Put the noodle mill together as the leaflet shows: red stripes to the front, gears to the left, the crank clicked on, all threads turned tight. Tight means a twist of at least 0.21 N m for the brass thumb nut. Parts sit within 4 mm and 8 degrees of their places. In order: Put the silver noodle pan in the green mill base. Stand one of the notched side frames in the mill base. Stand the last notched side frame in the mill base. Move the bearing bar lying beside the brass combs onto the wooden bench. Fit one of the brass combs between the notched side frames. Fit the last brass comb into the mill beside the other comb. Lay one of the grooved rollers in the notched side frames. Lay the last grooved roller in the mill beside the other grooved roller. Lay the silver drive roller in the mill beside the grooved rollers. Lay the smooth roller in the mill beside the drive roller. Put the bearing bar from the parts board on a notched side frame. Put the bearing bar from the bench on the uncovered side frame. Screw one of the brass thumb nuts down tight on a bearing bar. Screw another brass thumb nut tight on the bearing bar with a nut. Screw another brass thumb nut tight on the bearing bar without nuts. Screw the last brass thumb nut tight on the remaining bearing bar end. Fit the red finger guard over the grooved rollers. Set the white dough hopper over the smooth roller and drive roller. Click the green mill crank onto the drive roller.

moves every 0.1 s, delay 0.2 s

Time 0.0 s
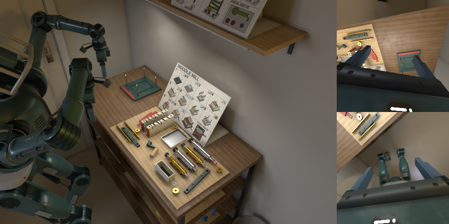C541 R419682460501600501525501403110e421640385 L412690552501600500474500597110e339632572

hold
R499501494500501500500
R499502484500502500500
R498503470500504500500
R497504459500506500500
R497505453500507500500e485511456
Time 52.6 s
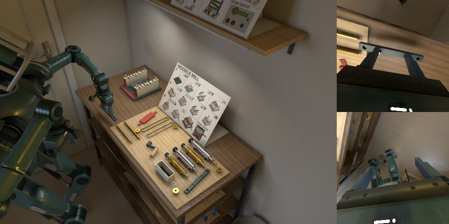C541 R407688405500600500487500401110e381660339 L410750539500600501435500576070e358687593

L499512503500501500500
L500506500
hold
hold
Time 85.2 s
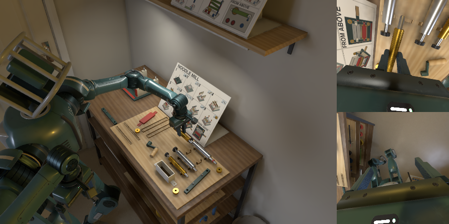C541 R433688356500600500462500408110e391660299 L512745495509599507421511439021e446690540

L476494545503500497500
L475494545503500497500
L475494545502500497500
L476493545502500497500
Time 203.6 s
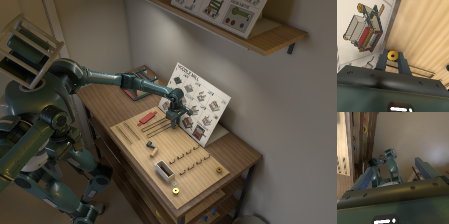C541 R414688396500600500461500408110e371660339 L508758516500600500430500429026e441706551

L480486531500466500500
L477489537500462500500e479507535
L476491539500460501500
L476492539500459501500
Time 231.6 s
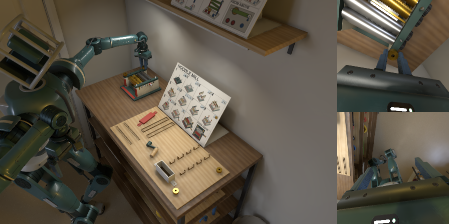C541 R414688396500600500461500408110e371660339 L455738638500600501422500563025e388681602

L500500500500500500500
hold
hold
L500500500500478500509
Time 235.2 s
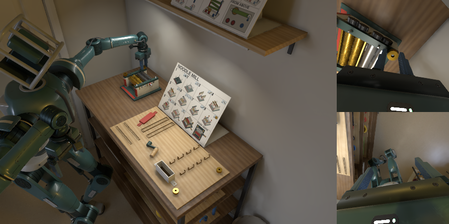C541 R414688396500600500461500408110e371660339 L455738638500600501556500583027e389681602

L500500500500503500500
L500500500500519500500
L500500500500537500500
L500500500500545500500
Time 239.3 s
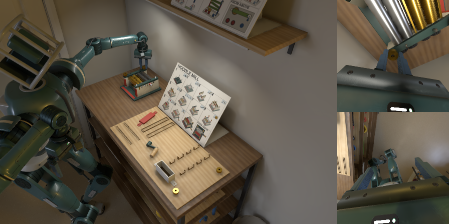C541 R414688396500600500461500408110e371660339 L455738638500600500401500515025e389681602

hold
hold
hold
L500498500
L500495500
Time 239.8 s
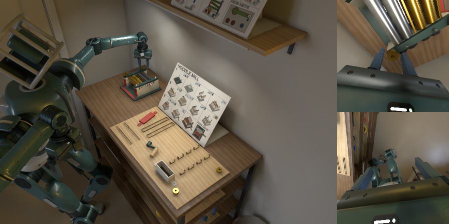C541 R414688396500600500461500408110e371660339 L455738638500600500401500515043e388681602

L500489500
L500482500
L501480490500499500500
L503485473500498500500
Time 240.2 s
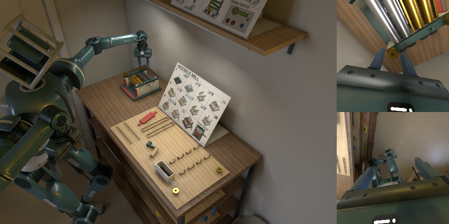C541 R414688396500600500461500408110e371660339 L455735638500600500401500515043e388680602

L504493459500497500500
L505500453499496501500
L505504452499496501500
L505506451499496500500
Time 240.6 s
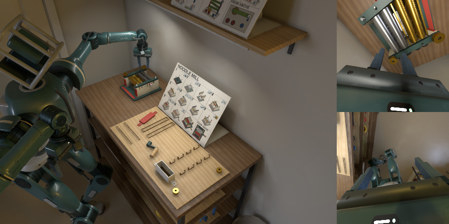C541 R414688396500600500461500408110e371660339 L456729625500600501401500512043e385672603

L505505451499496499500
L505504451499496500500
L505505452500496500500
L506505452500496500500
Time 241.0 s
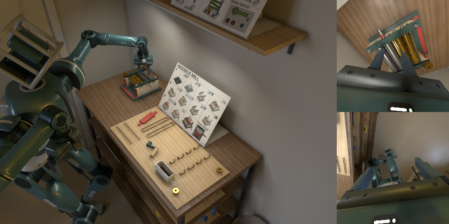C541 R414688396500600500461500408110e371660339 L459731604500600500400500506043e384669602

L506504452499496500500
L505504452499496500500
L505505453500496500500e522540491
L506505453500496500500e525538487
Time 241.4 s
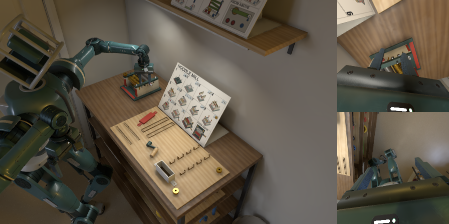C541 R414688396500600500461500408110e371660339 L462733582500600500400500499043e389681602

L506505452499497500500e525534485
L505505452499497500500e525522485
L504504458500497500500e523511487
L503503470500497500500e517504491
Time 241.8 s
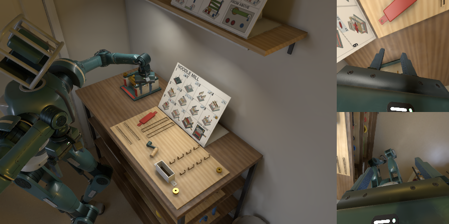C541 R414688396500600500461500408110e371660339 L465736558500600500400500493043e402700596

L502502483
L501501494
hold
hold
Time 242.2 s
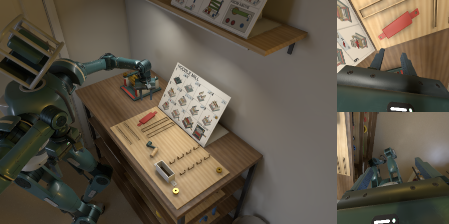C541 R414688396500600500461500408110e371660339 L466737550500600500400500490043e407701593

L500500500
B503498496
B511492484
B521483468
B530475454
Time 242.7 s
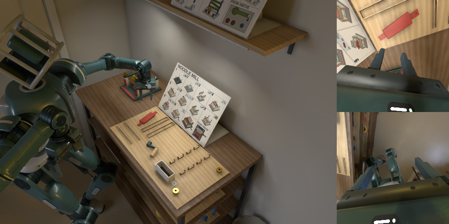C541 R414688396500600500461500408110e371660339 L466737549500600500400500491043e408701592

B535470446
B535470445
B532473451
B526479461
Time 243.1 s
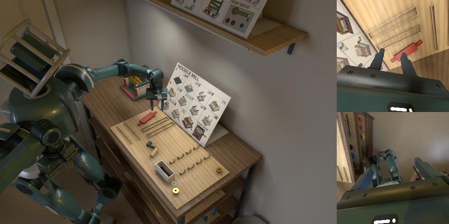C541 R414688377500600500449500414110e364660326 L486737522500600500400500504043e433701572

B516487475
hold
hold
hold
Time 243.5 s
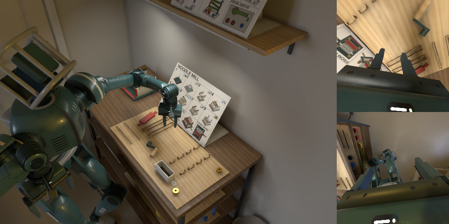C541 R412688358500600501439501421110e356660314 L501737493499600500401499516043e455701550

hold
hold
hold
hold
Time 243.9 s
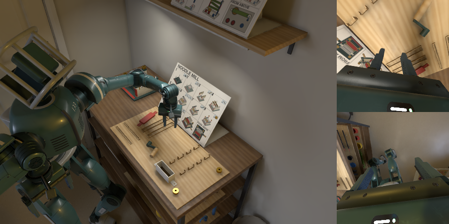C541 R411688359500600500439500421110e356660314 L500737494500600500401500516043e455701551

hold
L501501489500496500500e506501494
L502502476500491500500e514503485
L503503462500487500500e521503476
L503504453500483500500e526499469
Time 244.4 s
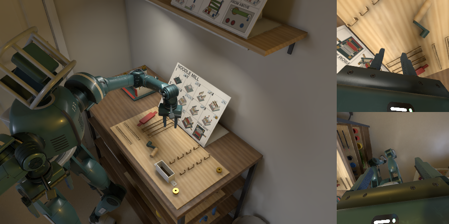C541 R411688359500600500439500421110e356660314 L501737492500600500401500514043e456701549

L503504449500482500500e527497465
L503504449500482500500e525497463
L504504449500481500500e522499460
L504504449500481499500e519501458
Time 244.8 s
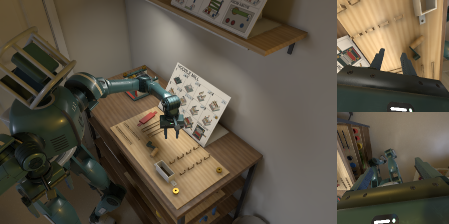C541 R411688358500600500439500421110e356660314 L503739470499600500401499487043e469701532

L503504449500482499500e517497458
L503504449499482500500e514497456
L504504449499481500500
L504504448500481499500
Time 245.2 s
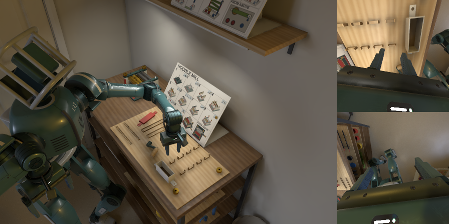C541 R411688359500600500439500421110e356660314 L504740450500600501407500462043e476701518

L504504448500481499500
L503506450500482500500
L503514458499485500500
L502523468499489499500
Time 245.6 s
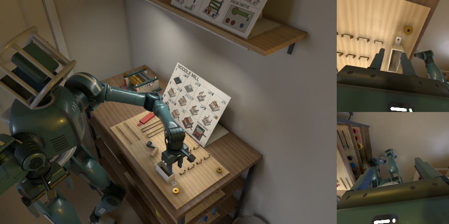C541 R411688358500600500439500421110e356660314 L506742427500600501422500437043e479701496

L501526483500494499500
L501523495
L501513501
L500504501499500500500
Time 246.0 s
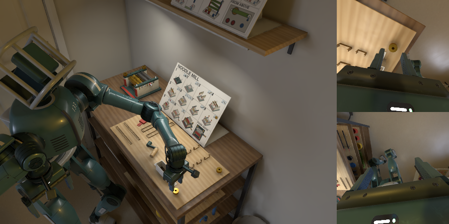C541 R411688358500600500439500421110e356660314 L507750413500600501434501425043e478703481

hold
L500500500
L500501500
L500505500
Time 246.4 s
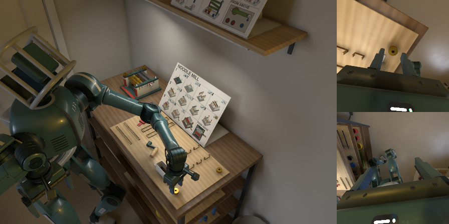C541 R411688358500600500439500421110e356660314 L507754413500600500434501424043e477704482

L499509500
L499512500
L500513500
L500510500
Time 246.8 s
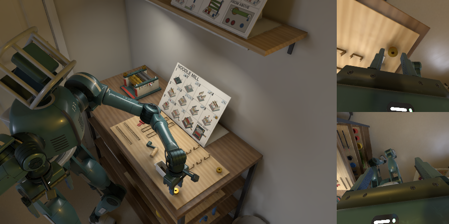C541 R411688358500600500439500421110e356660314 L507756413500600500434500425043e477705482

L500505501
L500502500
hold
hold
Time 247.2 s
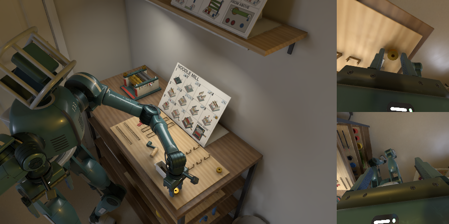C541 R411688358500600500439500421110e356660314 L507760414500600500434501425043e476707482

hold
L500499500500500500460
L500500500500500500460
L500500500500500500461
hold
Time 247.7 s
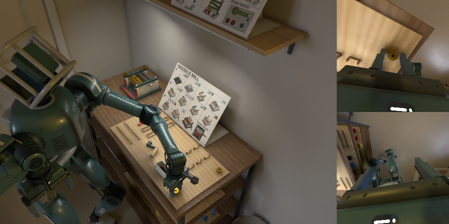C541 R411688358500600500439500421110e356660314 L507760413500600500434501425034e476707482

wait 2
L500499500
L500496500
L501489500
L501481500
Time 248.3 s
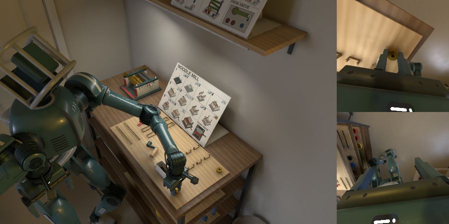C541 R411688358500600500439500421110e356660314 L507760414500600500434501425026e476707482

L499470503500499500500
L498459507500497500500
L495464519500489500500
L491480536500478500500
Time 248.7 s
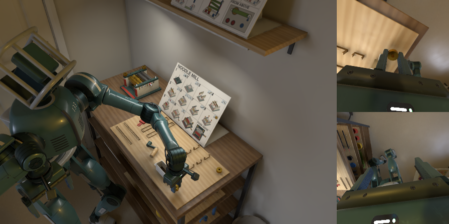C541 R411688358500600500439500421110e356660314 L507752414501600500435501424026e478703483

L488494548500470501500e502501549
L487499551500468501500e498503551
L487500551501468501500e492510548
L487501551501468501500
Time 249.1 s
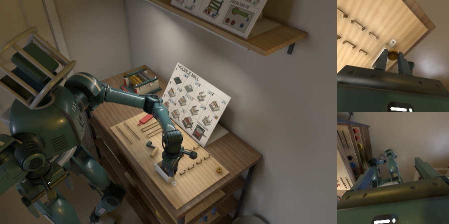C541 R411688359500600500439500421110e356660314 L503741431501600500466500406026e479702504

L487500551500468501500
L487500551500468501500
L487500551500468501500
L487500551500468501500
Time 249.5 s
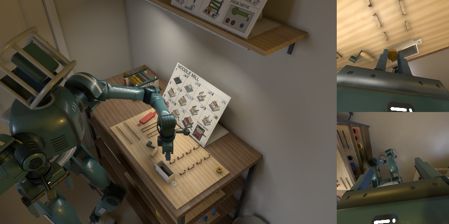C541 R411688358500600500439500421110e356660314 L498741450501600500508500400026e474704519

L488499552501468501500
L489498552501469501500
L491498552500469501500
L492497551500470501500
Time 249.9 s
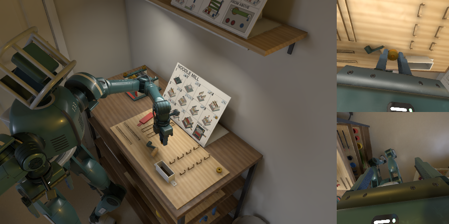C541 R411688359500600500439500421110e356660314 L492740472501600500553500415026e464701540

L492497551500470501500
L492497551500470500500
L492496551501471500500
L492496551501471501500
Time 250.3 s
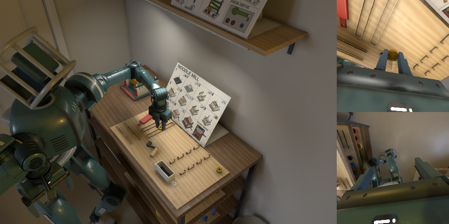C541 R411688359500600500439500421110e356660314 L488739495500600500586500449026e448689559

L492496551500470501500
L492496551500470500500e460463509
L493496552500470500500
L494496552500470500500
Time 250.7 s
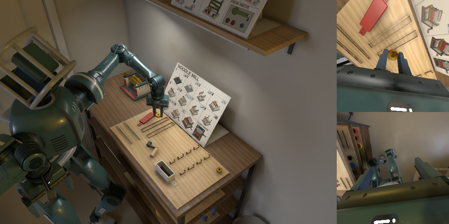C541 R411688358500600500439500421110e356660314 L484738518499600500600501493026e429670568

L494495551500471500500
L495495551501472500500
L496495552501472501500
L497495552500472501500e486493499
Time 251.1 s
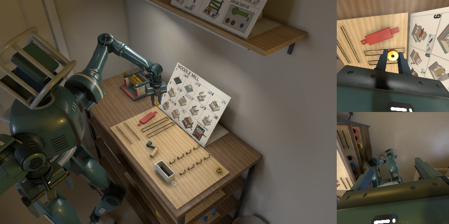C541 R411688359500600500439500421110e356660314 L480736541500600499593500538026e414658569

L497495552500472500500e489497500
L497495551501472500500e493498500
L498494551501472500500
L498494552501472500500
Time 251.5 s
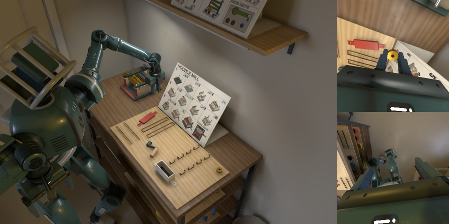C541 R411688359500600500439500421110e356660314 L478734564500600499568501573026e408654568

L498495552501472500500
L498495552501472500500
L498495552501471500500e511509502
L497497551500471500500e514513503
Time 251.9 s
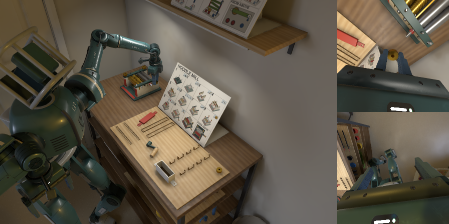C541 R411688358500600500439500421110e356660314 L477731590500600500525500597026e409654568

L498503540500477500500e515513502
L499511521501489500500
L500512507
L501506502
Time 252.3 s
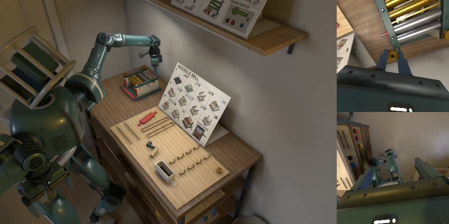C541 R411688359500600500439500421110e356660314 L476730608500600499490501599026e414659569

hold
hold
hold
L500501500
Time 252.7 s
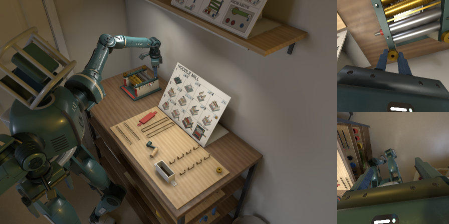C541 R411688359500600500439500421110e356660314 L476734610500600500488500599026e416660569

L500503500
L500505500
L500505500
L500505500
L500505500
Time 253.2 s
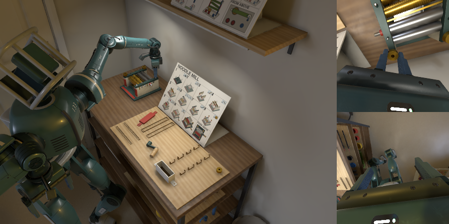C541 R411688359500600500439500421110e356660314 L476735610500600500488500599026e416661569

L500504500
L500502500
hold
hold
L500502500500510500507
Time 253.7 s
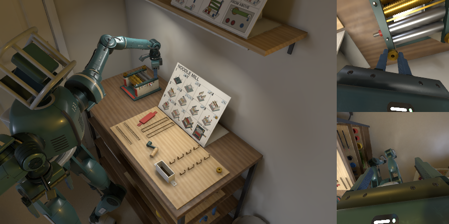C541 R411688358500600500439500421110e356660314 L476737610500600500488500599026e416661569

L500502500500529500500
L500501500500542500500
L500501500500546500500
L500501500500546500500
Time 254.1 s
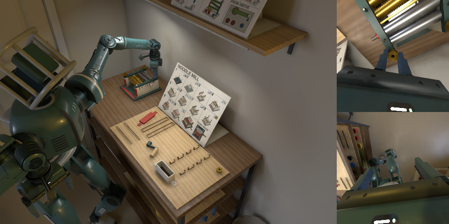C541 R411688358500600500439500421110e356660314 L476737610500600500524500597026e416662570

L500501500500546500500
L500501500500545500500
L500501499500546500500
L500501499500546500500
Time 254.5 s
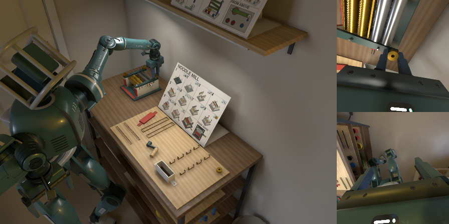C541 R411688358500600500439500421110e356660314 L476737610500600500576500565025e415663570

L500501499500546500500
L500501500500546500500
L500501500500546500500
L500501500500545500500
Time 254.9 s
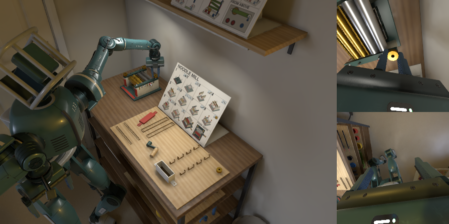C541 R411688358500600500439500421110e356660314 L476737610500600500600500492025e415664570

L500501500500545500500
L500501500500545500500
L500501500500546500500
L499501500500546500500
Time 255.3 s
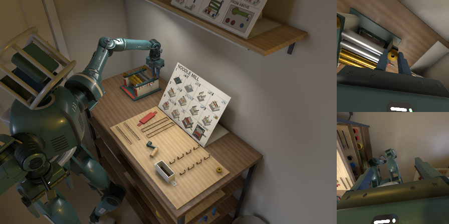C541 R411688358500600500439500421110e356660314 L476737610500600500578500437025e414665570

L499501500500545500500
L499501500500546500500
L499501500500546500500
L499501500500546500500
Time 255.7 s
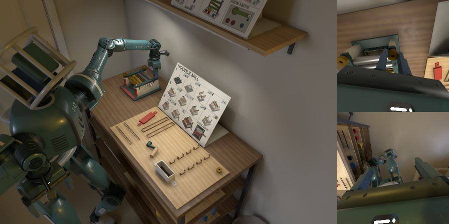C541 R411688358500600500439500421110e356660314 L476737610500600500519500402025e414666571

L499501500500545500500
L499501500500546500500
L499501500500546500500
L500501501500545501500
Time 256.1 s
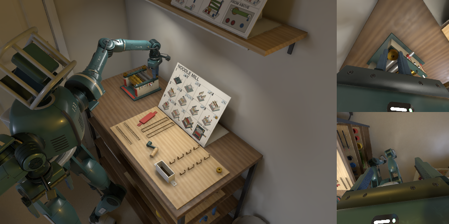C541 R411688358500600500439500421110e356660314 L476737610500600500451500413025e414667571

L500501501500545501500
L500501501500545500500
L500501501500545500500
L500501501500546500500
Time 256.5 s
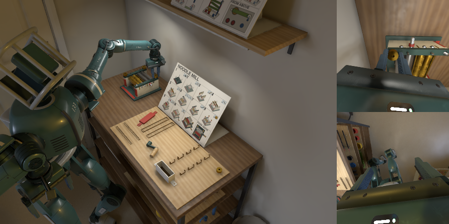C541 R411688358500600500439500421110e356660314 L476737610500600500404500473025e414668571

L500501501500546500500
L500501501500546500500
L500501500500539500500
L500501500500520500500
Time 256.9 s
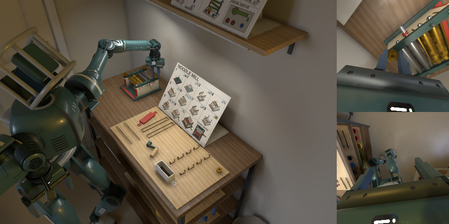C541 R411688358500600500439500421110e356660314 L476737610499600500406500533025e414668571

hold
hold
L500501500500477500510
L500501500500454500500
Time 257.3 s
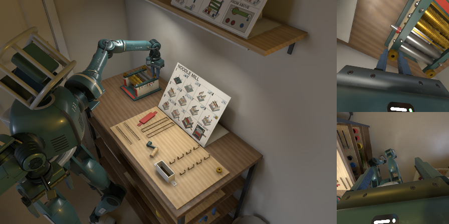C541 R411688358500600500439500421110e356660314 L476737610500600500418500557025e413668571

L500501500500446500500e501499500
L500500501500446500500
L500500500500445500500
L500500500501446500500
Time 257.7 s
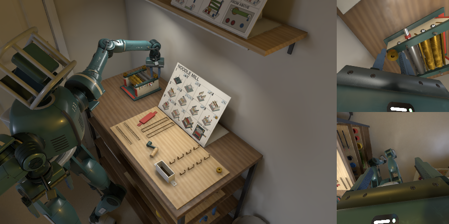C541 R411688359500600500439500421110e356660314 L476738610500600500400500496035e414667571

L500500500501446500500
L500500500500445500500e501497499
L500500500500445500500
L500500500500446500500
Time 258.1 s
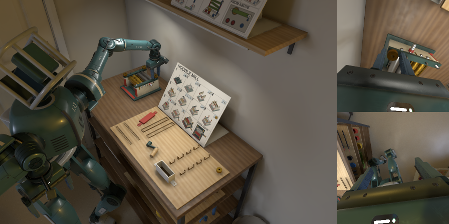C541 R411688358500600500439500421110e356660314 L476738610499600500444500417035e415665571

L500500500501446500500
L500500500501446500500e500497499
L500500500500446500500
L500500500500446500500
